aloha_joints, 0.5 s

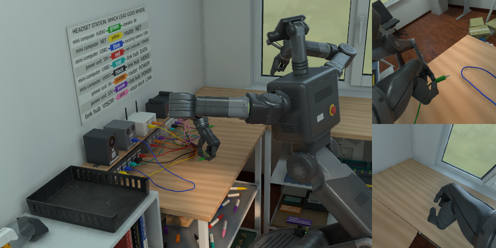R joints 128 82 -91 141 -109 102 -62, 397 -336 265, 35 21 -91, 52 -85 0, 6, tips 18 32 107, 18 63 107, 7 44 74, -10 40 66, -21 39 59. L joints 117 55 -126 120 -68 94 71, 302 310 67, 6 31 -95, 99 10 10, 0, tips 17 -39 107, 19 -52 108, 6 -45 62, -10 -43 56, -22 -42 51. Torso joints 191. Base. Camera -786 1531 907, 65 -66 -38, -73 -68 -6
[2.043, 0.966, -2.192, 2.100, -1.183, 1.647, 1.231, 0.00, 0.017, -0.039, 0.107, 0.019, -0.052, 0.108, 0.006, -0.045, 0.062, -0.010, -0.043, 0.056, -0.022, -0.042, 0.051, 2.239, 1.426, -1.587, 2.460, -1.907, 1.781, -1.075, 0.07, 0.018, 0.032, 0.107, 0.018, 0.063, 0.107, 0.007, 0.044, 0.074, -0.010, 0.040, 0.066, -0.021, 0.039, 0.059, 0.191, 0.000, 0.000, 0.000]

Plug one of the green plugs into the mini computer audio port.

[2.139, 1.237, -2.263, 2.237, -1.538, 1.838, 0.812, 0.00, 0.022, -0.065, 0.086, 0.025, -0.027, 0.087, 0.006, -0.045, 0.063, -0.010, -0.043, 0.055, -0.021, -0.042, 0.051, 2.241, 1.425, -1.585, 2.459, -1.906, 1.782, -1.075, 0.06, 0.018, 0.032, 0.107, 0.018, 0.063, 0.107, 0.007, 0.044, 0.074, -0.010, 0.040, 0.065, -0.021, 0.039, 0.059, 0.191, 0.000, 0.000, 0.000]
